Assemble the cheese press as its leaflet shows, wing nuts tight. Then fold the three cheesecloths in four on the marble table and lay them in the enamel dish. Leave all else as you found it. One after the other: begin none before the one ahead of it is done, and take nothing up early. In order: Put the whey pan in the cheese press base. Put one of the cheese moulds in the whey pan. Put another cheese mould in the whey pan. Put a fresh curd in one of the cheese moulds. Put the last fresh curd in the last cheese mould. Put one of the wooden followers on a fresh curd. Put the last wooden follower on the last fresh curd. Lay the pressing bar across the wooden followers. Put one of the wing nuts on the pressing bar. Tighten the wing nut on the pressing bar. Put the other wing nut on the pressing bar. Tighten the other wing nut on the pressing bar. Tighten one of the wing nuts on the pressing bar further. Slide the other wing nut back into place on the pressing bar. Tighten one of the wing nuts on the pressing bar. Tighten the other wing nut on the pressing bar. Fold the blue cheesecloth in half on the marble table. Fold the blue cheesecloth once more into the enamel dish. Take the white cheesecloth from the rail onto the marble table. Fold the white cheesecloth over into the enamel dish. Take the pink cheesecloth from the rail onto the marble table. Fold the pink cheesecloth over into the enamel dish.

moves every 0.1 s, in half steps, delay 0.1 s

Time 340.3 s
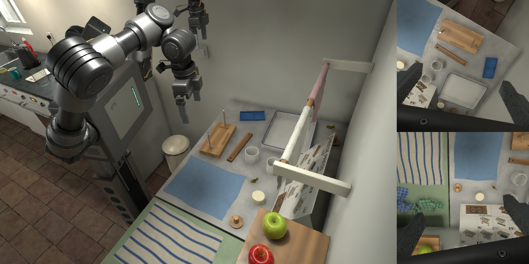C541 R480613409500600500530500595110e431547369 L491603519500600500530500595110e440539559

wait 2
L500498504498500499500
L502498513496502498500
L503498524495504497500
L505498534494504495500
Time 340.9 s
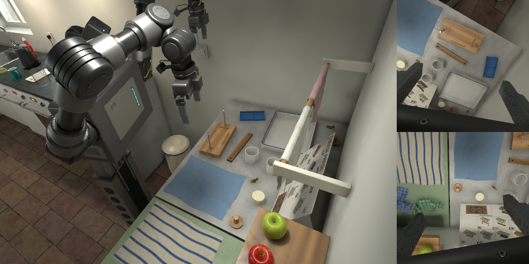C541 R480613408500600500530500595110e431547369 L491603521501600498531502595110e439540562

L505498541492506494500e475514534
L506500548490508493500e469518542
L504504556489510492500e467524550
L505508564487512491500e467534559
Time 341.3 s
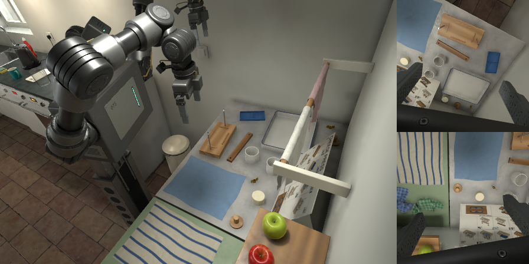C541 R480613409500600500530500595110e431547369 L492603531506599491536507593110e434544570

L506512571486514488500e466542565
L506520573484516487500e465552567
L506528575482518486500e465560570
L505538573483522484500e469568572
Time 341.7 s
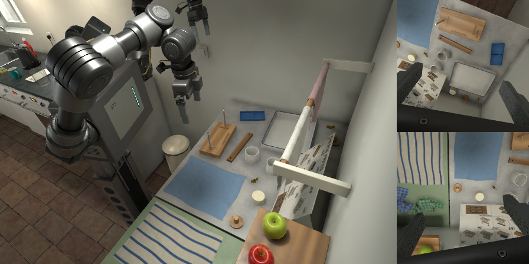C541 R480613409500600500530500595110e431547369 L493606543512597480545513588110e428551580

L505548568482526484500e473578572
L508560558482528482500e480588568
L512570549482532482500e489596564
L516580538483536480500e499600558
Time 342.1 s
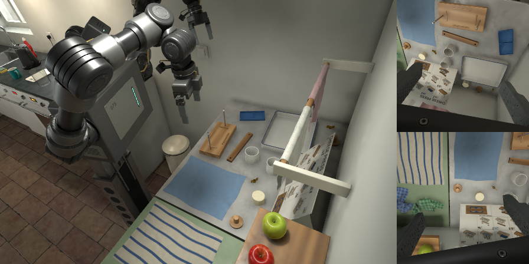C541 R480613409500600500530500595110e431547369 L495618558518591463565517574110e423572598

L522590523484542478500e509608552
L526594502486546475500e522612543
L532596483487550473500e537612533
L535594464488554471500e550608522
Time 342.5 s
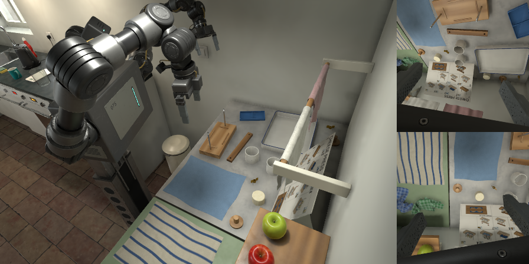C541 R480613409500600500530500595110e431547369 L500637559519583447587511548110e427594607

L541594445489558469500e565604509
L544588426494564465500e578594498
L545578411497566462500e589580486
L542568398501570460500
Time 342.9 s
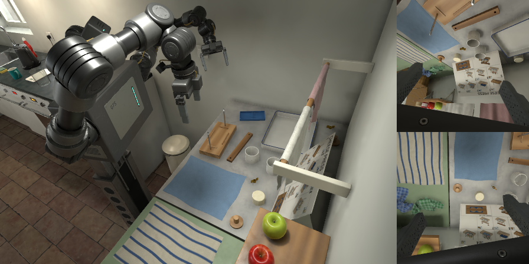C541 R480613409500600500530500595110e431547369 L509655546511576436599491506110e442613607

Re500502500 L542556391502570458500e601552463
L537548386505572455500e600536456
L536534385509576453500e604512444
L530526391512576452500e600496439
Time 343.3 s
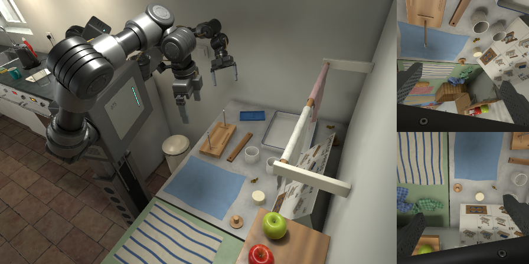C541 R480613409500600500530500595110e431547369 L516664526502576435587466463110e457621601

L529518398514576451500e594476432
Re498498499 L528512408519576451500e587460429
L526506421523574451500e579442424
L521502443526572455500e564440430
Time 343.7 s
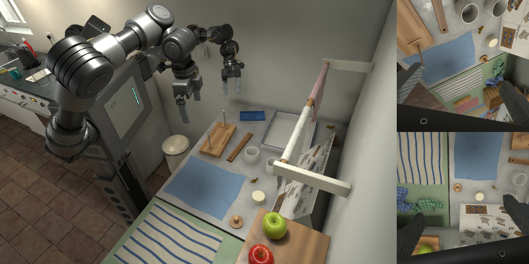C541 R480613409500600500530500595110e431547369 L522668504495585447533451419110e481614584

L517498468528566465500e550434436
L515500492526556476500e536428440
L516500513525538486500e523428449
L519498528525520495500e513434457
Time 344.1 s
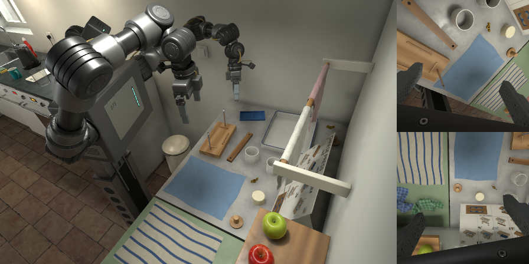C541 R480613408500600500530500595110e431547369 L525668501495593463492463408110e488604574

L520494535524510497500e506438463
L521490541522506498500e503440465
L522484543522504498500e496440469
L521480545520502497500e494446472
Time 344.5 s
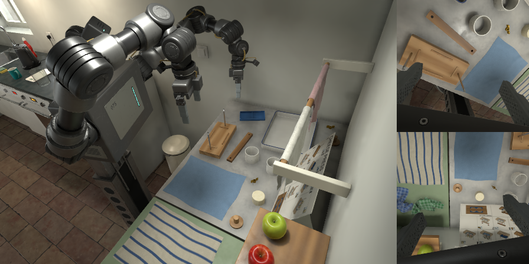C541 R480613409500600500530500595110e431547369 L530666509494598480484479403110e489588565

L520478547519502494500e491448475
L519476546518502496500e492456477
L516476542515500497500e491460479
L513476539514498496500e491466484
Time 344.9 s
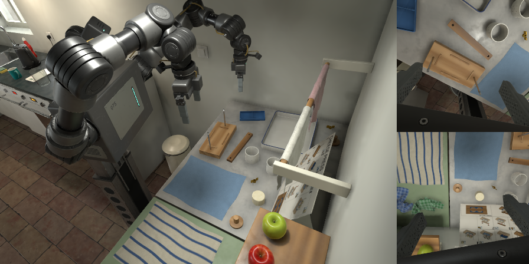C541 R480613409500600500530500595110e431547369 L534661518497600492483491402110e487579560

L514476534512498495500e490468485
L510480528511500497500e494476486
L508484523508500497500e494480490
L505488516e495486493
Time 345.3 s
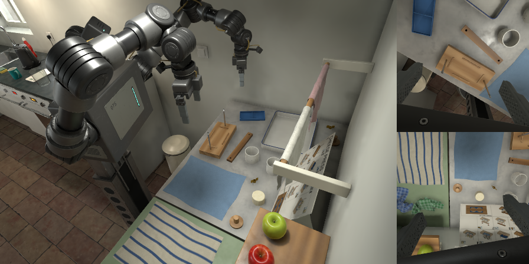C541 R480613409500600500530500595110e431547369 L536657524500600499483499401110e486574558

L502492510503498499500
hold
hold
hold
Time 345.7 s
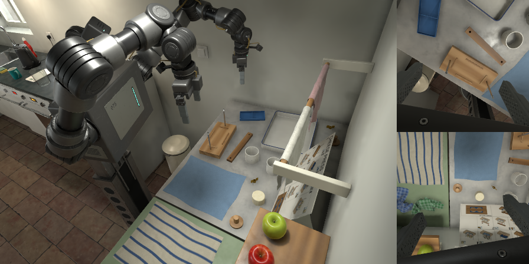C541 R480613409500600500530500595110e431547369 L537656526500600500484500401110e485572558

R498504499 L500504500
R498516499e501516498 L500516500e500516500
R500532500e500534500 L500532500e500534500
R500548500e502548501 L500548500e500548500
R502556501e505552496 L500556500e502552501
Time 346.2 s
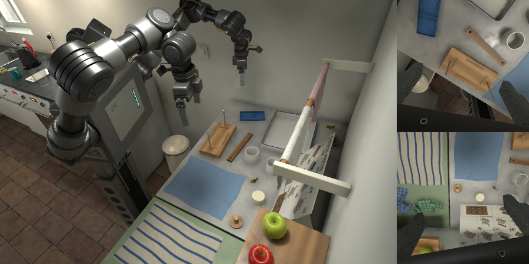C541 R480617409500600500530500595110e431553369 L537661526500600500484500401110e485578558

R500556500e503550495 L500556500e504552502
R500548500e502546496 L500550500e502548501
R498542499e500544500 L500542500e500544500
R498542499e500544500 L498542499e500544500
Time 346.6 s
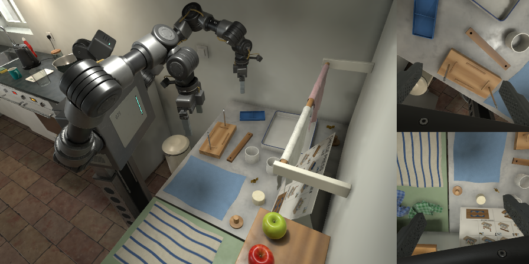C541 R480628409500600500530500595110e432563368 L537672526500600500484500401110e485588558

R500540500e499542502 L498540499e498542499
R500530500e495536506 L500530500e496536498
R500516500e495522506 L500514500e496520498
hold
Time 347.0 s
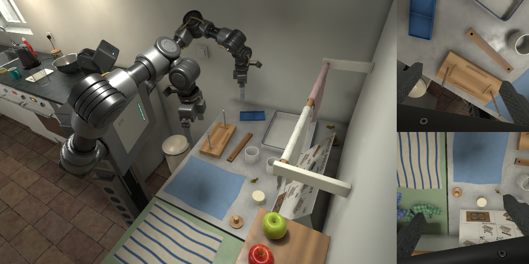C541 R480635409500600500530500595110e432569368 L537679526500600500484500401110e485594558

hold
hold
hold
hold
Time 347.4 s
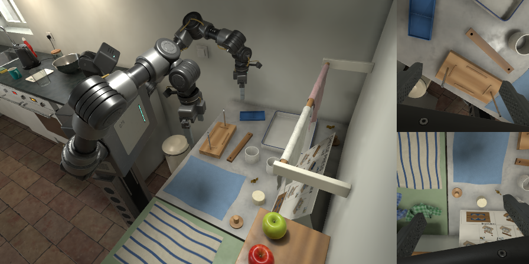C541 R479635409500600500530500595110e431570369 L537679526500600500484500401110e485595558

L503508506
L508516515e506520510
L515530528e511536517
L520542540
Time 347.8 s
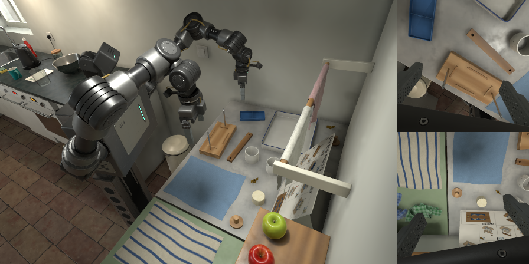C541 R480635408500600500530500595110e431570369 L537680527500600500484500401110e485596558

L527556552e514546521
L530564559e516554522
L533568562e518556518
L531566561e516558517
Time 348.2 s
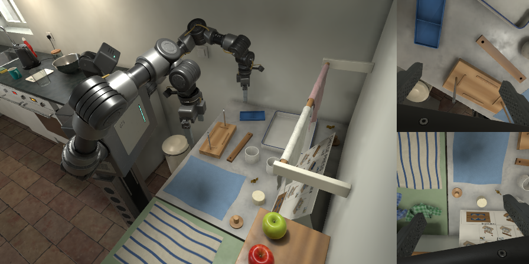C541 R480635409500600500530500595110e431570369 L543692538500600500484500401110e489608563

L533566562e516560513
L531566561e516562508
L533566562e517558502
L531566561e516560499
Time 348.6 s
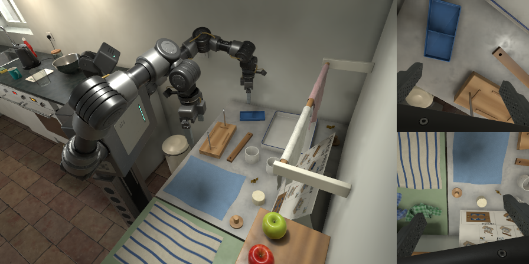C541 R480635409500600500530500595110e431570369 L550706551499600500484500401110e493620564

L529560556e518554491
L524552549e518552487
L518534534e513538489
L511522522e508528493
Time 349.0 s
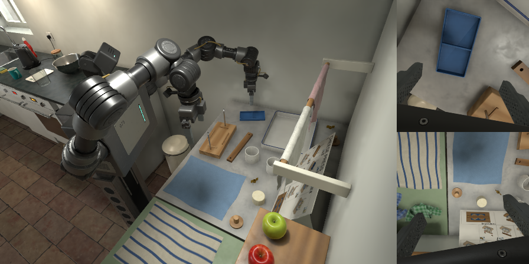C541 R480635409500600500530500595110e431570368 L555717562499600500484500401110e496631562

L504510509
hold
hold
hold
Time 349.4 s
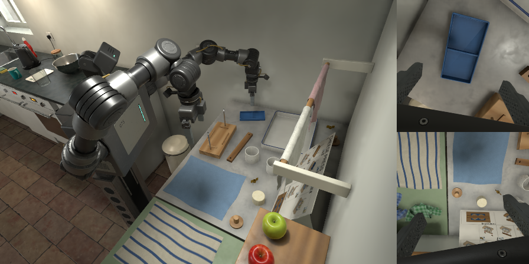C541 R480635409500600500530500595110e431570368 L556719564500600500484500401110e497632562

L501510498
L501522498
L502544501
L504562502
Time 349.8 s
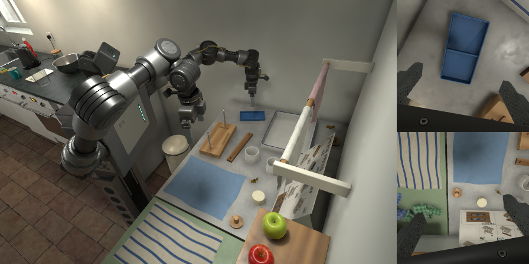C541 R480635409500600500530500595110e431570368 L556722563500600500484500401110e497635561

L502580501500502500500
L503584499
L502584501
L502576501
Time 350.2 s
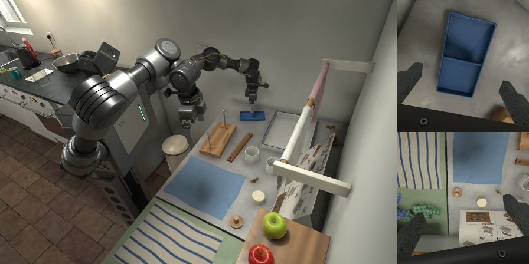C541 R480635409500600500530500595110e431570368 L557738564499600500483500401110e499646558

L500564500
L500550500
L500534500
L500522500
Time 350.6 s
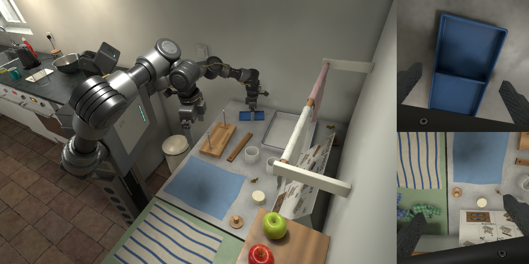C541 R480635409500600500530500595110e431570368 L557750564500600500483500401110e500654554

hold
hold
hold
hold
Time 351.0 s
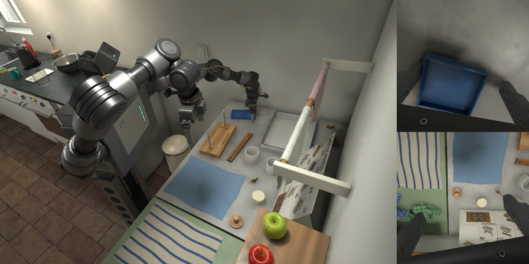C541 R480635409500600500530500595110e431570368 L557752564500600500483500401110e500655554

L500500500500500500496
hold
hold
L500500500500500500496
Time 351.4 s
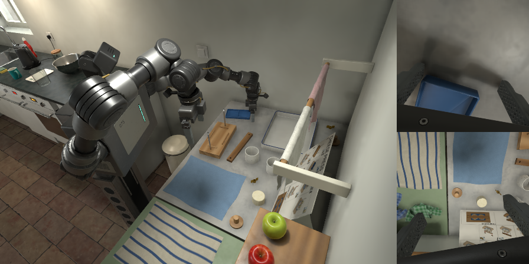C541 R480635409500600500530500595110e431570368 L557752564500600500483500401106e500655553

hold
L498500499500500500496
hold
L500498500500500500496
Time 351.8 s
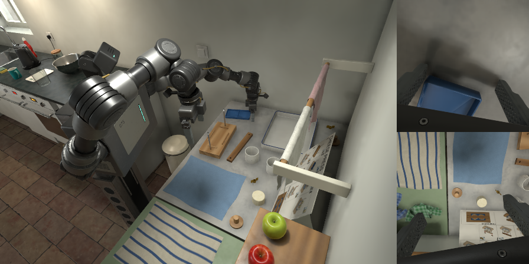C541 R480635409500600500530500595110e431570368 L557752563500600500483500401098e500655554

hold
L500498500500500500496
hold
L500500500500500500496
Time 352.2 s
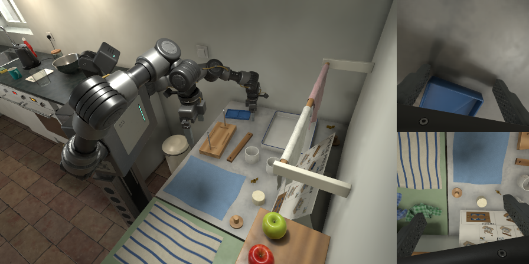C541 R480635409500600500530500595110e431570368 L557752564500600500483500401090e500655553

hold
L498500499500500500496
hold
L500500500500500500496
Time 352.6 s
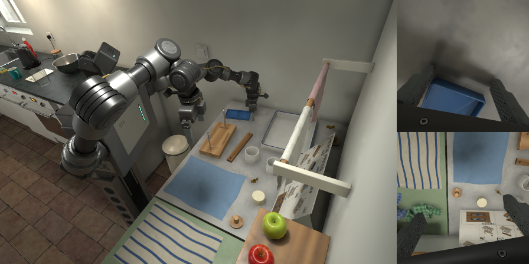C541 R480635409500600500530500595110e431570368 L557752563500600500483500401082e500655554

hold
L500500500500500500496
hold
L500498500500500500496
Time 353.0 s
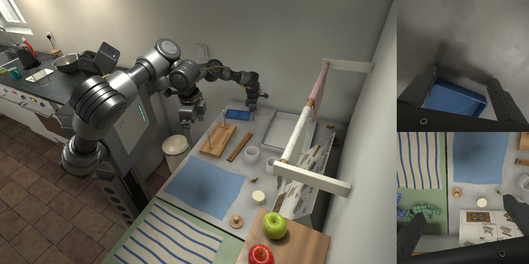C541 R480635409500600500530500595110e431570368 L557752564500600500483500401074e500655553

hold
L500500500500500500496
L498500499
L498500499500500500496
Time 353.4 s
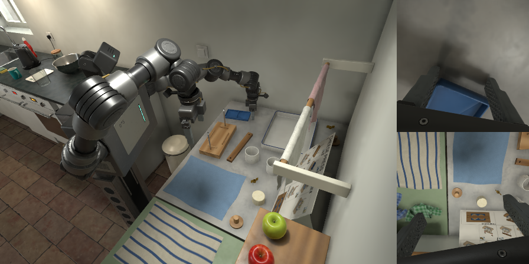C541 R480635409500600500530500595110e431570368 L557752564500600500483500401066e500655553

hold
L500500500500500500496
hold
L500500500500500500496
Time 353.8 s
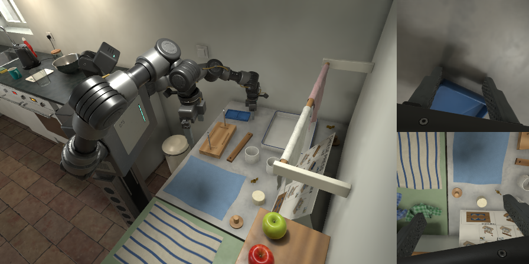C541 R480635409500600500530500595110e431570368 L557752564500600500483500401058e500655553

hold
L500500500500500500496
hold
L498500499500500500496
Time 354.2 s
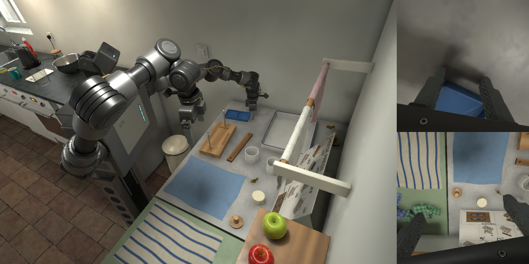C541 R480635409500600500530500595110e431570368 L557752564500600500483500401050e500656553

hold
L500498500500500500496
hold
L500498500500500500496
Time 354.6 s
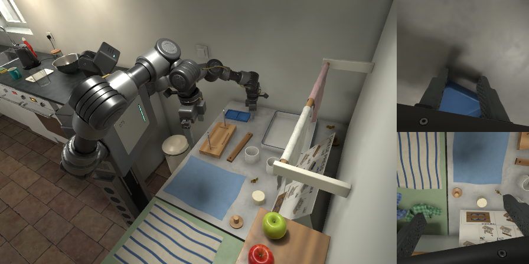C541 R480635409500600500530500595110e431570368 L557752564500600500483500401042e500655553

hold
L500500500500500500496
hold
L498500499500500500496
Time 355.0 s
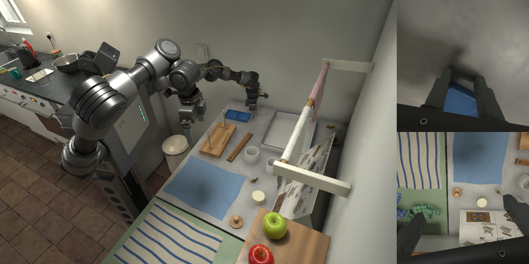C541 R480635409500600500530500595110e431570368 L557752564500600500483500401034e500655553

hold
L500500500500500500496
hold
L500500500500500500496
